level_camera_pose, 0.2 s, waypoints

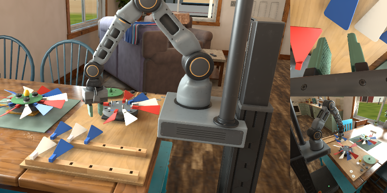R -190 483 1082, 1 100 -2, -91 0 -41, 30. Base. Camera 1353, 1 35 94, 100 -4 0
R453621520501600498409500459030 B500500500

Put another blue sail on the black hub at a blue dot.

R451621504499600497401499489030
